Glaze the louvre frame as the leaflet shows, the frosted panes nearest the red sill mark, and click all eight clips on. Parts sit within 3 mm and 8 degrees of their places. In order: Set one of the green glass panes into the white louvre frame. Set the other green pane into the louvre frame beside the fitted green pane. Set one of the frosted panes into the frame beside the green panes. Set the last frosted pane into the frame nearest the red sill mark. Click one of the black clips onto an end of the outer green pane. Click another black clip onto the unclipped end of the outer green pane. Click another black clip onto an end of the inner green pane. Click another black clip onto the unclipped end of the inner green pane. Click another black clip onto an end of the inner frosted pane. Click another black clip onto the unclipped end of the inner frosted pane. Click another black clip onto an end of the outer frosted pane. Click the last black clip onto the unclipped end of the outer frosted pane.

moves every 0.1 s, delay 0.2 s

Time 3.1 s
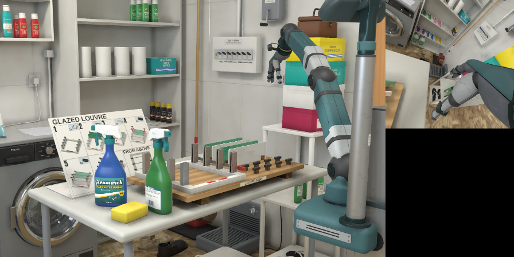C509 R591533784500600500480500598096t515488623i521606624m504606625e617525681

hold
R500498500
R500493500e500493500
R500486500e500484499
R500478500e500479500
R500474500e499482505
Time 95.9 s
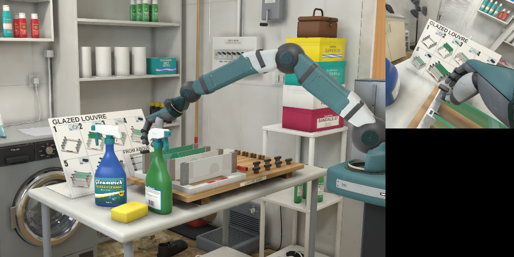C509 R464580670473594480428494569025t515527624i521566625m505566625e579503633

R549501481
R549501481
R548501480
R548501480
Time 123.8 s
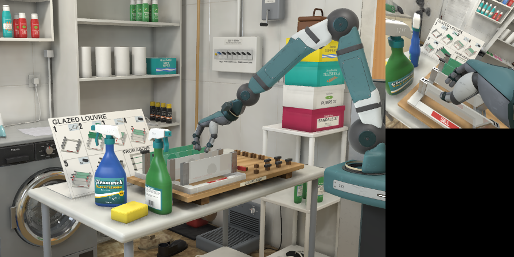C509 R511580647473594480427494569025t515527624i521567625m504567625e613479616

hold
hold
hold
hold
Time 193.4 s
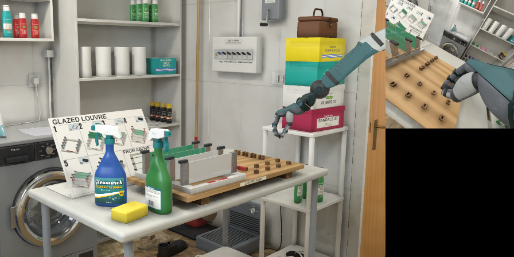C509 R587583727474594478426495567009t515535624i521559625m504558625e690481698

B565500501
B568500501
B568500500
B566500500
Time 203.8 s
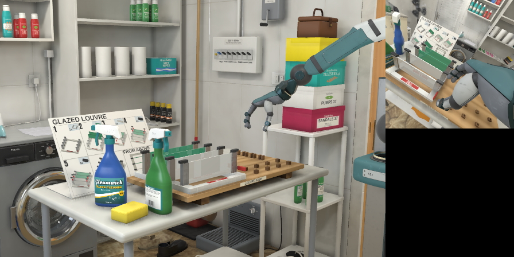C509 R558566673474594478427495568060t515509624i521584625m504584625e668477642

done
